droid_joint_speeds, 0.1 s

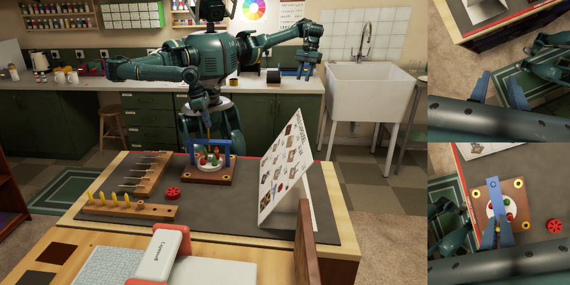R joints 104 69 -105 124 -88 71 5, 406 -240 233, 18 19 -96, 77 -64 1, 7. L joints 132 71 -120 114 -63 79 -35, 401 272 330, 8 -31 -95, -97 -26 0, 32. Torso joints 452. Base. Camera 1396 -754 734, -78 42 -47, 50 87 -5

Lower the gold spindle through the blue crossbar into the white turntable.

[-0.18, -0.01, -0.08, -0.01, -0.20, -0.17, 0.03, 1.00, 0.00, 0.00, 0.00, 0.00, 0.00, 0.00, 0.00, 0.71, 0.000, 0.000, 0.000, 0.00]
